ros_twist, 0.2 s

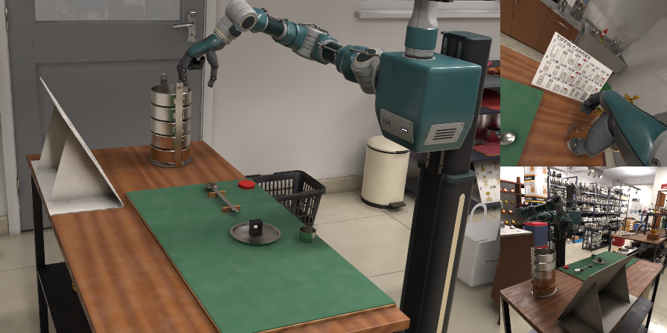R 463 -439 302, 4 -4 -100, 94 -35 5, 54, tips 15 12 125, 23 80 125, 6 82 125, -10 40 66, -21 39 59. Base. Camera 1129 1317 737, -41 -85 -34, -91 41 5

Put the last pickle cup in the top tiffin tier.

twist: {linear: {x: -0.006, y: 0.226, z: -0.065}, angular: {x: 0.01, y: 0.01, z: 0.06}}
gripper: {position: 0.048}
thumb: {thumb_x: 0.000, thumb_y: 0.005, thumb_z: 0.000}
index: {index_x: 0.000, index_y: -0.005, index_z: 0.000}
middle: {middle_x: 0.000, middle_y: -0.006, middle_z: 0.000}
ring: {ring_x: 0.000, ring_y: 0.000, ring_z: 0.000}
little: {little_x: 0.000, little_y: 0.000, little_z: 0.000}
cmd_vel: {linear: {x: 0.000, y: 0.000}, angular: {z: 0.00}}
